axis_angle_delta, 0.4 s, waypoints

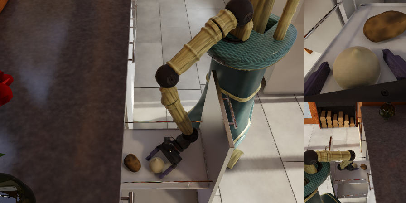R 575 32 25, 84 -19 -50, -22 -97 -1, 101. Camera 1060 467 1218, -48 -46 -75, -69 72 1

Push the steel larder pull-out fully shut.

position: -0.6 0.2 6.9; rotation: -0.95 0.32 -0.03 0.5; gripper: 9.5
